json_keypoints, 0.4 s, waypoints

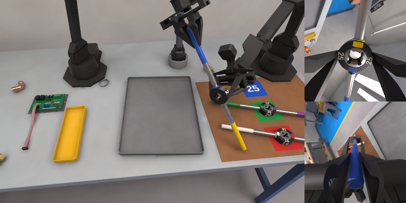R 324 -1 323, 44 46 -77, -38 -69 -62, 15. L 405 81 188, 78 -63 4, 51 67 55, 59. Camera 839 -132 647, -67 -1 -75, 2 100 -2
{"right": {"points": [270.9, -55.8, 415.9, 330.7, 11.2, 334.3, 317.3, -13.1, 312.2]}, "left": {"points": [311.7, 155.6, 183.4, 425.2, 107.1, 210.2, 385.1, 54.1, 166.8]}}

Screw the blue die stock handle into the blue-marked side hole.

{"right": {"points": [271.8, -55.2, 416.8, 337.3, 0.5, 332.1, 315.5, 0.5, 319.0]}, "left": {"points": [311.8, 155.8, 183.3, 422.9, 103.9, 207.2, 387.7, 57.5, 169.6]}}
